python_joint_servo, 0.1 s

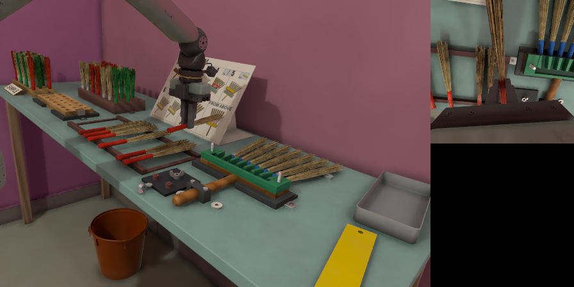R joints -23 46 19 77 -15 61 -5, 548 350 112, -1 -1 -100, 76 -65 0, 12. Torso joints 535. Camera 513 -521 373, 13 93 -34, 99 -11 8
arm.servo_j([-0.407, 0.800, 0.323, 1.338, -0.263, 1.063, -0.095])
arm.gripper.move(0.012)
torso.move(0.535)

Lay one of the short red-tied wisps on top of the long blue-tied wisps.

arm.servo_j([-0.371, 0.879, 0.314, 1.183, -0.268, 1.125, -0.171])
arm.gripper.move(0.000)
